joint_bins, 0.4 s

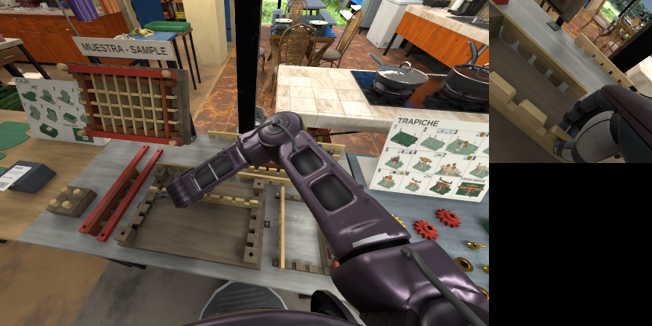R joints 88 -3 -118 97 51 -81 128, 452 101 74, -1 3 -100, 97 -25 -2, 10, tips 13 27 105, 21 50 106, 6 50 106, -8 35 48, -18 35 44. Torso joints 712. Base. Camera 128 -10 609, 64 -8 -76, -12 -99 0

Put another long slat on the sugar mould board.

165 148 110 150 145 154 130 63 128 127 128 128 130 128 128 130 128 128 127 131 129 126 130 128 128 128 128
